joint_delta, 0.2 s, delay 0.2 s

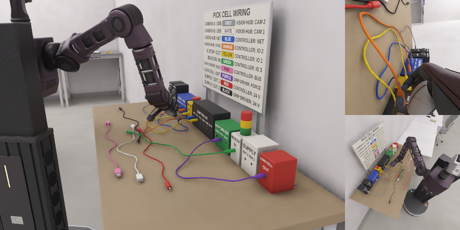R joints 39 127 -119 110 -102 -45 139, 137 -564 60, 34 -59 -73, 90 43 7, 3, tips 15 26 91, 16 46 92, 6 38 53, -9 36 47, -18 35 43. Torso joints 658. Base. Camera -940 -706 417, 94 15 -30, 15 -99 -2

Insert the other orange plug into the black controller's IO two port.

R476434487379433447615497t501505498i501495497m500500500r500500500l500500500 B500500500
